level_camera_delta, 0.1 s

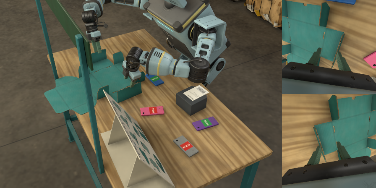R -293 1074 1699, 16 95 -28, 52 -33 -79, 50. L -92 1074 1387, -19 94 28, 51 33 -80, 50. Base. Camera 1172, -2 64 77, 100 3 0

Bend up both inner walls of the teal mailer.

R517516475494500495496 L484516525507500503496 B500500500
